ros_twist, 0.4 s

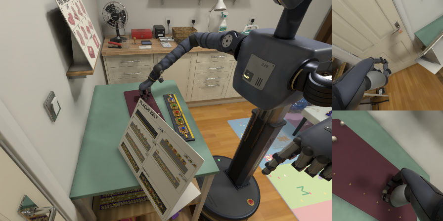R 472 -515 27, 0 0 -100, 100 0 0, 1, tips 15 34 124, 16 57 125, 7 44 70, -10 40 62, -21 40 56. L 397 384 414, 0 0 -100, -100 0 0, 0, tips 33 -78 94, 28 -110 122, 5 -40 64, -10 -38 59, -22 -37 55. Base. Camera 729 474 718, -31 -72 -62, -93 37 3

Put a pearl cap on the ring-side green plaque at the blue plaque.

right_twist: {linear: {x: -0.074, y: 0.053, z: 0.092}, angular: {x: 0.00, y: 0.00, z: 0.00}}
right_gripper: {position: 0.000}
right_thumb: {thumb_x: 0.000, thumb_y: 0.000, thumb_z: 0.000}
right_index: {index_x: 0.000, index_y: 0.000, index_z: 0.000}
right_middle: {middle_x: 0.000, middle_y: 0.000, middle_z: -0.006}
right_ring: {ring_x: 0.000, ring_y: 0.000, ring_z: -0.007}
right_little: {little_x: -0.001, little_y: -0.001, little_z: -0.007}
left_twist: {linear: {x: 0.000, y: 0.000, z: 0.000}, angular: {x: 0.00, y: 0.00, z: 0.00}}
left_gripper: {position: 0.000}
left_thumb: {thumb_x: 0.000, thumb_y: 0.000, thumb_z: 0.000}
left_index: {index_x: 0.000, index_y: 0.000, index_z: 0.000}
left_middle: {middle_x: 0.000, middle_y: 0.000, middle_z: 0.000}
left_ring: {ring_x: 0.000, ring_y: 0.000, ring_z: 0.000}
left_little: {little_x: 0.000, little_y: 0.000, little_z: 0.000}
cmd_vel: {linear: {x: 0.000, y: 0.000}, angular: {z: 0.000}}
